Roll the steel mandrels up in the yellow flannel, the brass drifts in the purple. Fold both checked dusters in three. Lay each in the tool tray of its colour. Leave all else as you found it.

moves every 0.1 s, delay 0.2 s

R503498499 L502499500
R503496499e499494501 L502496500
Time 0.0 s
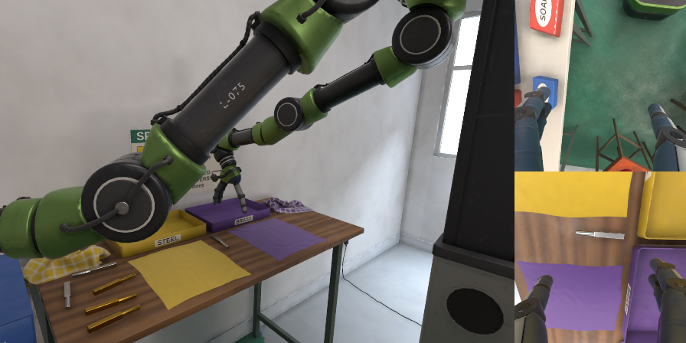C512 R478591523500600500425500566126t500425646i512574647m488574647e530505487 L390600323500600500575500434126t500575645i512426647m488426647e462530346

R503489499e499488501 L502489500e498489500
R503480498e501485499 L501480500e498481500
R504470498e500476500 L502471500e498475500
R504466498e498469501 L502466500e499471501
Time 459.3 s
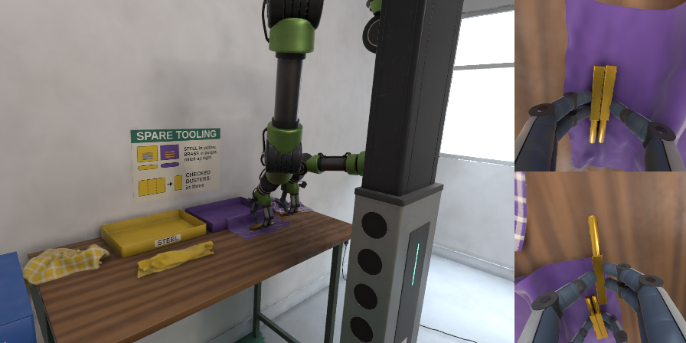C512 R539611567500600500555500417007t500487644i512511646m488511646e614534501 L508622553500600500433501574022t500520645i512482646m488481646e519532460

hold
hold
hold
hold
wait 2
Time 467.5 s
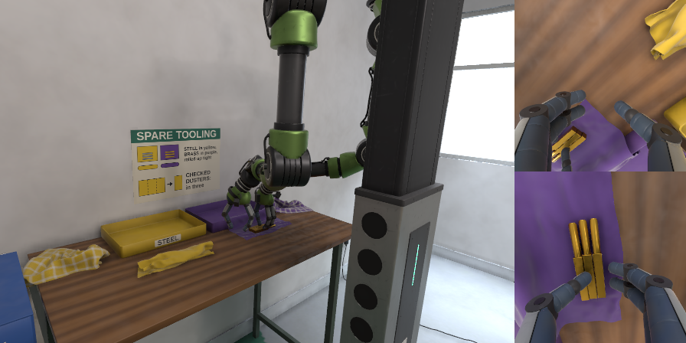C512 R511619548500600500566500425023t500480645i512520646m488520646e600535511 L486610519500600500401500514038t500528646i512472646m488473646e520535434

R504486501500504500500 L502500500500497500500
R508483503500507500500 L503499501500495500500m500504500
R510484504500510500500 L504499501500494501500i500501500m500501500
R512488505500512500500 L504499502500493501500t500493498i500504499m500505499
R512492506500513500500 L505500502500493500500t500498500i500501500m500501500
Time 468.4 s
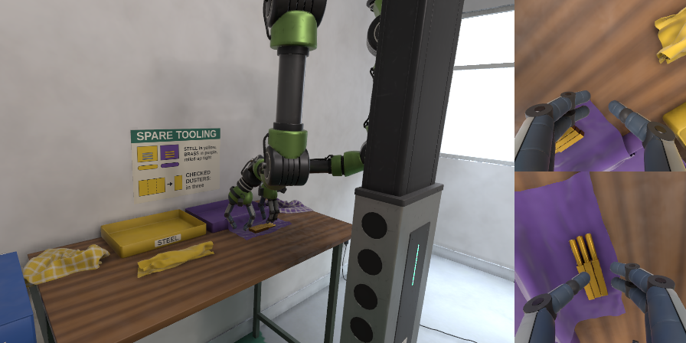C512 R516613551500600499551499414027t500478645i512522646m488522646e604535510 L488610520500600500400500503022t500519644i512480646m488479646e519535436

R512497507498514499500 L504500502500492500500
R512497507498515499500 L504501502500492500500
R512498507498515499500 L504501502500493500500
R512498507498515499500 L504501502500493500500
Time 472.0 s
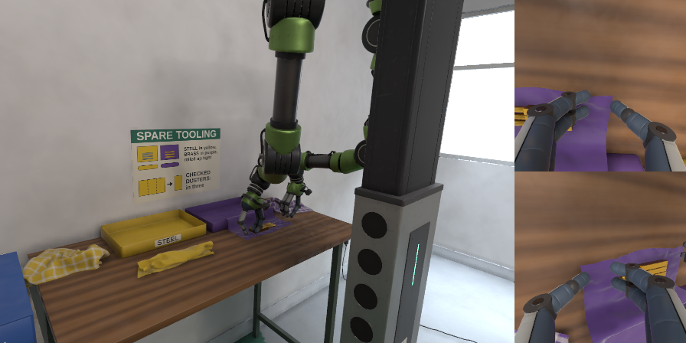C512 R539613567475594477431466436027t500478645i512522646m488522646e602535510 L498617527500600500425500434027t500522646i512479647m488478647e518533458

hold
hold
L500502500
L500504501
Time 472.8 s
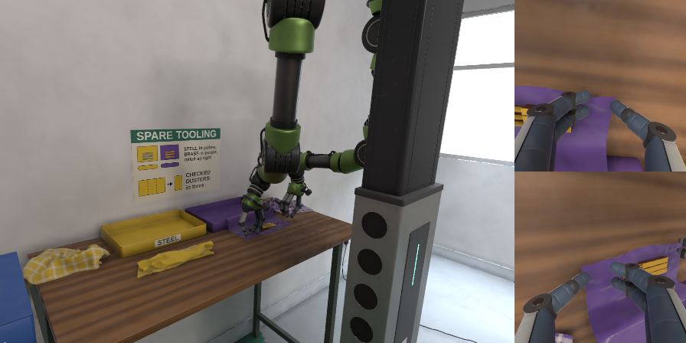C512 R539614567475594477430466438027t500478645i512522646m488522646e602535510 L498619528500600500426500433027t500522646i512479647m488478647e517533460

L500507502
L500505501
hold
L500501500
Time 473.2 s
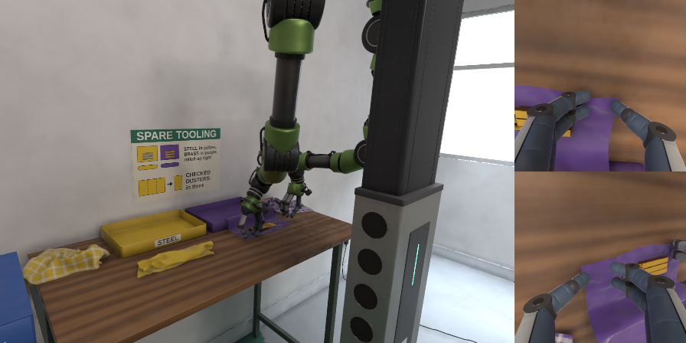C512 R539614567475594477430466438027t500478645i512522646m488522646e602535510 L498622529500600500426500433027t500522646i512479647m488478647e517532462

hold
hold
L502500501t500496500i500505500m500505500
L503500502t500495500i500506500
L505500503t500495500i500506500m500505500
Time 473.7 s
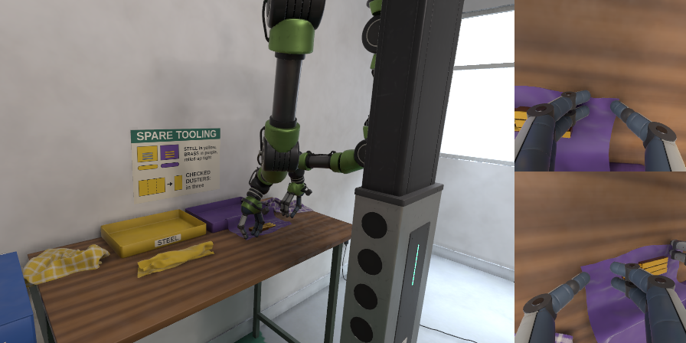C512 R539614567475594477430466438027t500478645i512522646m488522646e602535510 L498622529500600500426500433025t500522646i512479647m488479647e517532462

L505500503t500495500i500506500m500505500
L505500504t500495500i500506500m500505500
L505500504t500495500i500506500m500505500
L504500503t500495500i500506500m500505500
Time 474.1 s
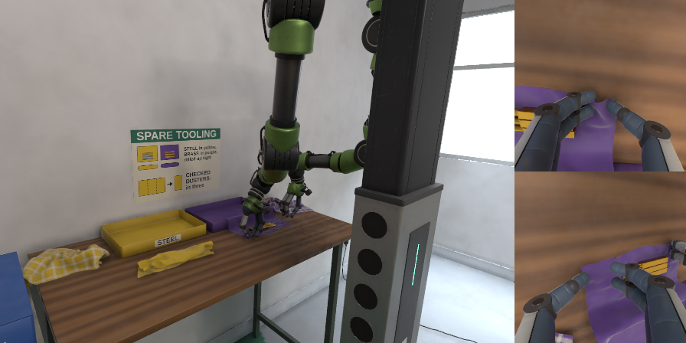C512 R539614567475594477430466438027t500478645i512522646m488522646e602535510 L499622531500600500426500433012t500515645i512487647m488486647e518531464

L504500502t500495500i500506500m500505500
Lt500495500i500506499m500505500
Lt500495500i500506499m500505500
Lt500495500i500506500m500506500
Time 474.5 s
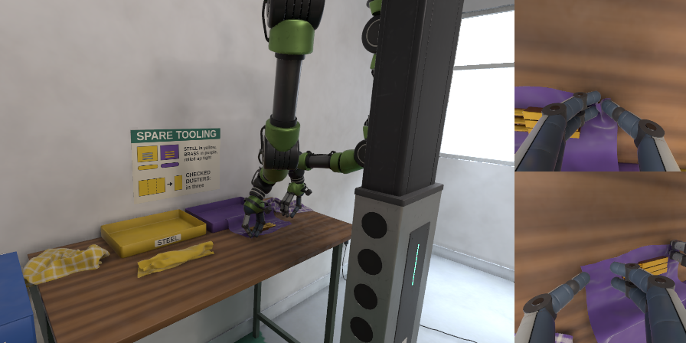C512 R539614567475594477430466438027t500478645i512522646m488522646e602535510 L501622532500600500426500433000t500509645i512494647m488492647e518531465

Lt500495500m500506500
Lt500494500m500506500
Lt500493497i500506497m500507497
Lt500482491i500514493m500515493
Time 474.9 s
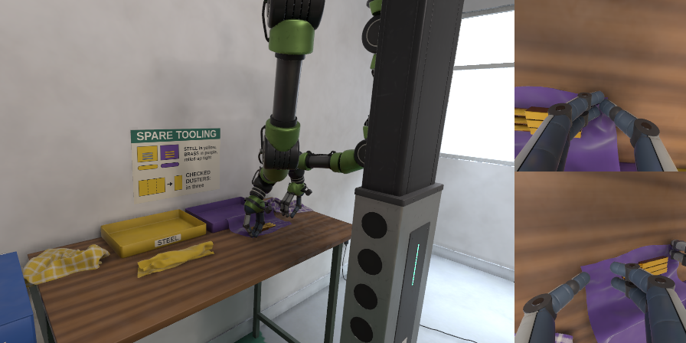C512 R540614567475594477430466438027t500478645i512522646m488522646e602535510 L501622532500600500426500433000t500507647i512497648m488494648e518531465

Lt500474484i500521489m500522488
Lt500473483i500520488m500524487
Li500518489
L500501499m500523488
hold
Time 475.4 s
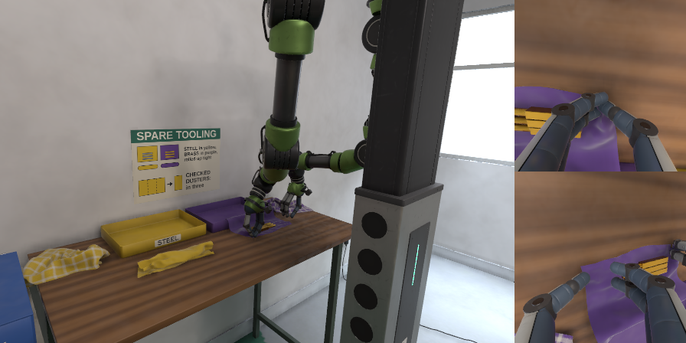C512 R539614567475594477430466438027t500478645i512522646m488522646e602535510 L501622532500600500426500433000t500506646i512502645m488495648e518531465

hold
R500500499501500499500 L500501499502500499500
R500500499502500498500 L500500499503500497500
R499501498504500496500 L500500498505500495500
R498501498506500495500 L499500498506500493500
R497503497507500494500 L499500497507500492500
R497504497507500493500 L499500498508500492500
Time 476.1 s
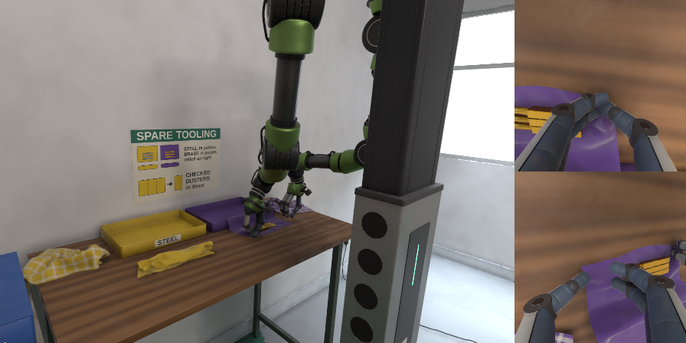C512 R539614567478596480429470436027t500478645i512522646m488522646e602535510 L501622532504600504426506433000t500506646i512502645m488495648e517532462

R497505497507500493500 L499500498509500492500
R497506497507500493500 L499499498509500491500
R497507497506500493500 L499499498508500491500
R497508497506500493500 L499499498508500491500
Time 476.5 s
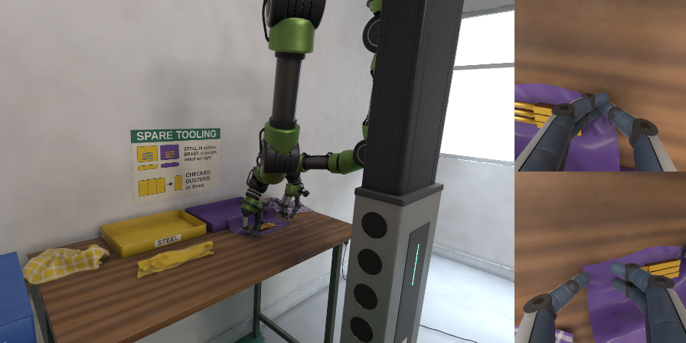C512 R539615566485598487427480435027t500478645i512522646m488522646e600535511 L501622532512599511427517434000t500505646i512502645m488495648e517533456

R497510497506500493500 L500499499508500492500
R497511497507500493500 L500499498508500492500
R498511497506500493500 L500499499508500493500
R498510497506500494500 L500499498507500493500
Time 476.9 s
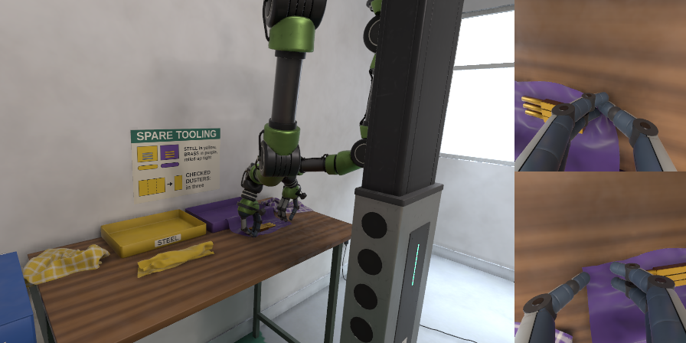C512 R538619566494600494426491434027t500478645i512522646m488522646e597535513 L501622532523595520429531436000t500505646i512502645m488495648e516534452

R498508498504500496500 L500498499506500495500
R499507498503500497500 L500499499504500496500
hold
hold
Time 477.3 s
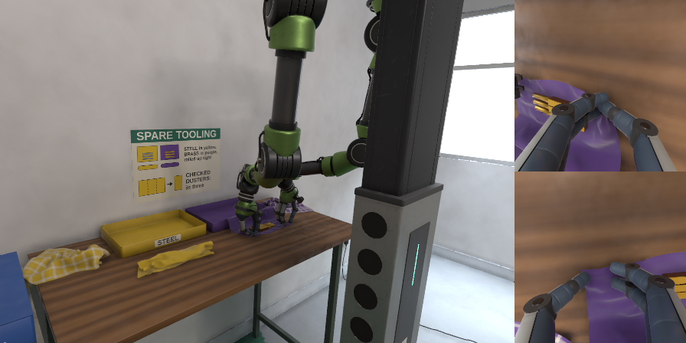C512 R537622565499600499425499434027t500478645i512522646m488522646e595535514 L501621532529592526431539439000t500505646i512502645m488495648e516535449

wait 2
L500499499
Rt500499501
hold
R500500499t500504500i500496500m500496500
R499500497t500505500
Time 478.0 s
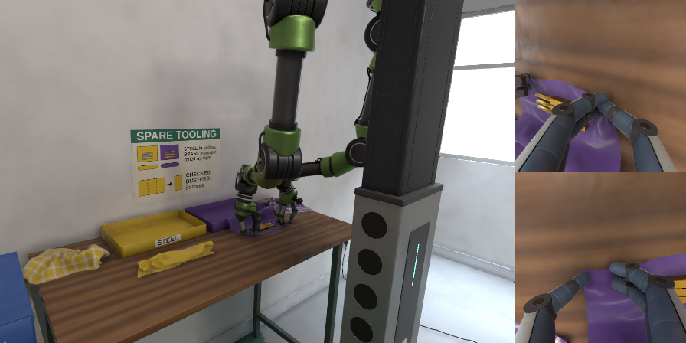C512 R537622565500600500425500434027t500478645i512522646m488522646e594535515 L500621532530591527432541439000t500505646i512502645m488495648e516535448

R497500496t500505500i500496500m500496500
R496500495t500505500i500496500m500496500
R495500494t500505500i500496500m500496500
R495500494t500505500i500496500m500496500
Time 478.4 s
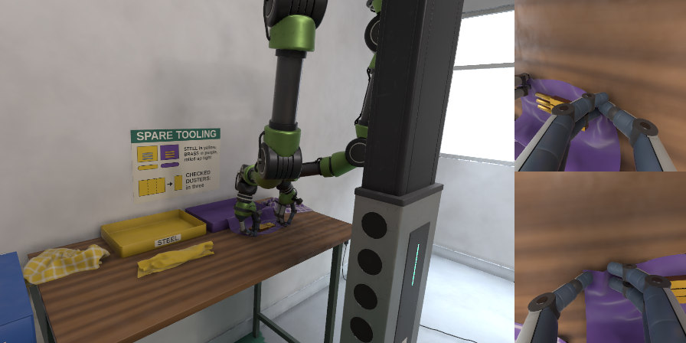C512 R536622565500600500425500434017t500483645i512517646m488517646e594535515 L500621532530591527432541439000t500505646i512502645m488495648e516535448

R496500494t500504500i500496500m500496500
R497500495t500504500i500496500m500496500
R497500496t500504500i500496500m500496500
Rt500504500i500496500m500496500
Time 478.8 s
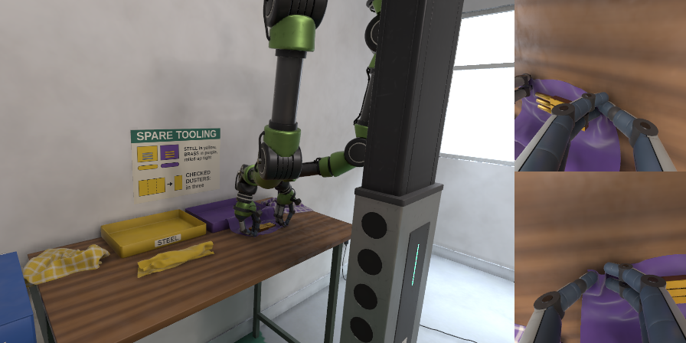C512 R534622563500600500425500434005t500489645i512512646m488512646e593535515 L500621532530591527432541439000t500505646i512502645m488495648e516535448

Rt500504500i500496500m500496500
Rt500504500i500496500m500496500
Rt500504500i500495500m500496500
Rt500504500i500495500m500496500
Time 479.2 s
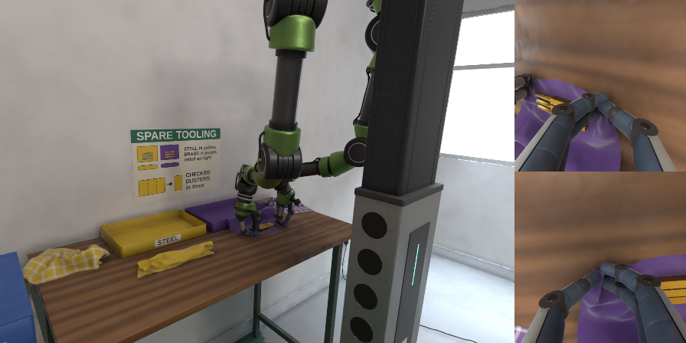C512 R534622562500600500425500434000t500494645i512508646m488508646e592535515 L500621532530591527432541439000t500505646i512502645m488495648e516535448

Rt500504500i500495500m500495500
Rt500501500i500494500m500494500
Rm500493499
Rt500509496i500493497m500492497
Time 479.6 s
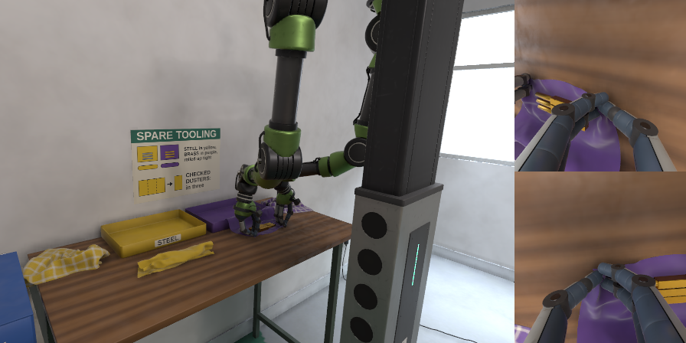C512 R534622563500600500425500434000t500494646i512505648m488506648e592535515 L501621532530591527432541439000t500505646i512502645m488495648e516535448

Rt500519490i500486492m500486492
Rt500528483i500480488m500479488
hold
hold
hold
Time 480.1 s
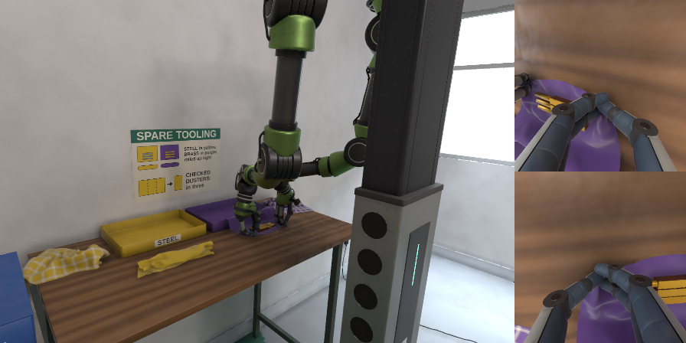C512 R534622563500600500425500434000t500497645i512500646m488505647e592535515 L500621532530591527432541439000t500505646i512502645m488495648e516535448

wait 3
R502500498 L502500498
R504500496499500501500 L504500496
R507500493498500502500 L507500494
R509500491498500503500 L509500492499500501500
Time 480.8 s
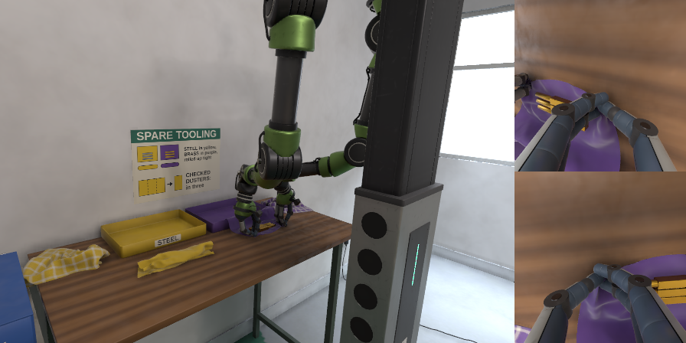C512 R534622562500600500425500434000t500497645i512500646m488505647e593535515 L501621531530591527432541439000t500505646i512502645m488495648e516535448

R510499489497500503500 L510500490
R510499489497500503500 L510500489
R510499489497500503500 L511500489499500501500
R509499489497500503500 L510500489
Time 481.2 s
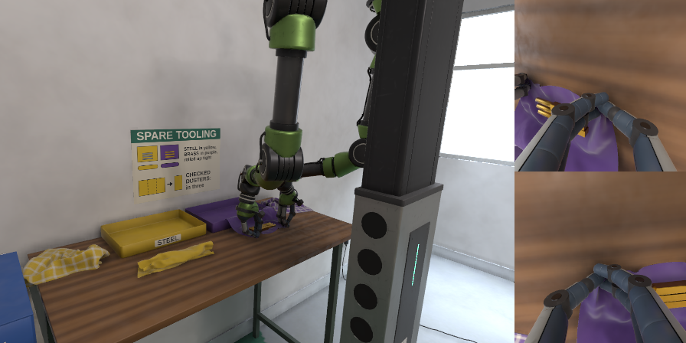C512 R537622559497600497425495434000t500497645i512500646m488505647e597535513 L503622529529592526432539439000t500505646i512502645m488495648e517535445

R509499489 L510500490499500501500
R508499491498500502500 L508500491
R507499493498500502500 L507499493
R505499494 L505499495
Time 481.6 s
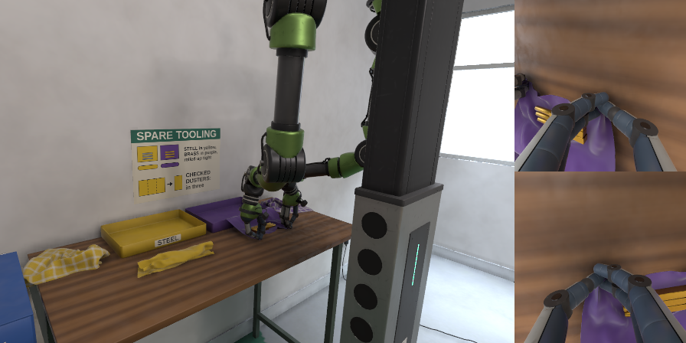C512 R539622556494600494425492434000t500497645i512500646m488505647e602535511 L506622526529592525431538438000t500505646i512502645m488495648e518535442

hold
hold
R501500499 L501500498
hold
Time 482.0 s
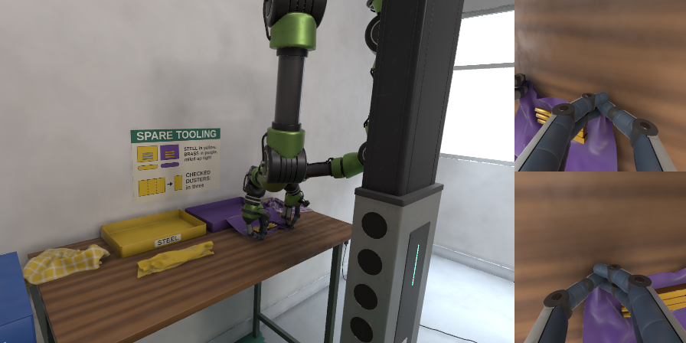C512 R540622555493599493426490434000t500497645i512500646m488505647e603535510 L507622525528592525431538438000t500505646i512502645m488495648e518535441

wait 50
Lm500524487
hold
hold
hold
hold
hold
hold
hold
hold
hold
hold
hold
hold
hold
hold
hold
hold
hold
hold
hold
hold
hold
hold
R504499496500500501500 L503500496500500501500
R507499493 L506499493
R512499488499500502500 L510499487499500501500
R516499485498500502500 L514499483499500501500
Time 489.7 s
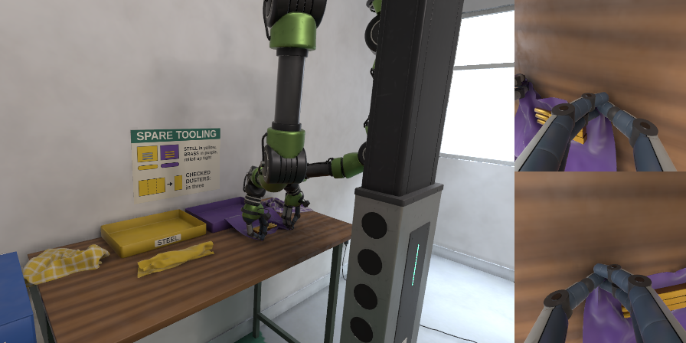C512 R540622554492599493426489434000t500497645i512500646m488505647e604535509 L508622524528593525431538438000t500504645i512502645m488494648e519535440

R518499482497499503500 L516499480499500501500
R520500481 L517500479499500501500
R520500481498500503500 L517499480499500501500
R519499481498500502500 L517500480499500501500
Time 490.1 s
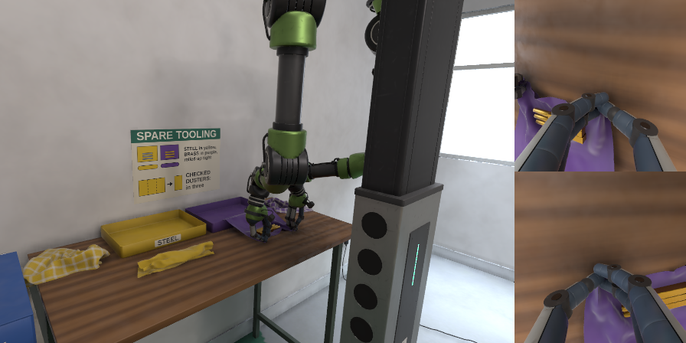C512 R546622549490599490426486434000t500497645i512500646m488505647e611535506 L512622518527593524431536438000t500504645i512502645m488494648e519535435

R519499481498500502500 L517500480499500501500
R519499481498500502500 L517500479499500501500
R519500481498500502500 L517499480499500501500
R519500480498500502500 L517499479
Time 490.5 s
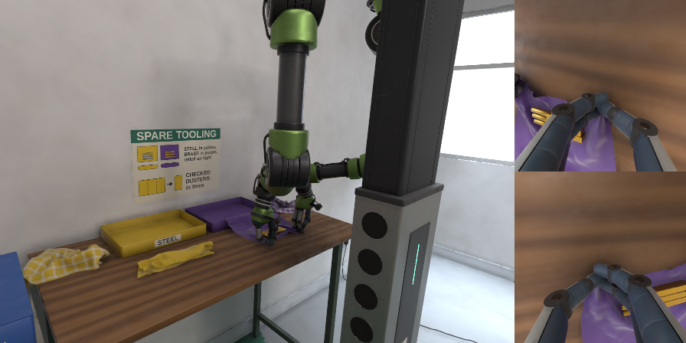C512 R551622544488599489427483434000t500497645i512500646m488505647e618534502 L517622513526594523430535437000t500504645i512502645m488494648e520535429

R519500480498500502500 L517499480499500501500
R519499480 L518500479
R519499480499500502500 L518500480
R519499481499500502500 L518500480
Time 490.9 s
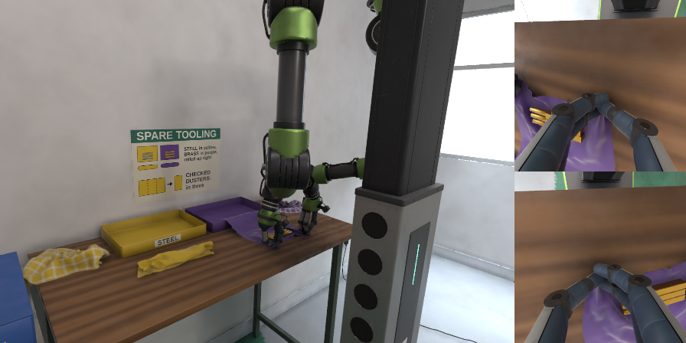C512 R556622537485598487427480435000t500497645i512500646m488505647e625532500 L522622506524594522430533437000t500504645i512502645m488494648e519534423

R519500481498500502500 L517500480499500500500
R519500480 L517499480
R518500480 L517500480
R518499480499500501500 L517499481499500501500
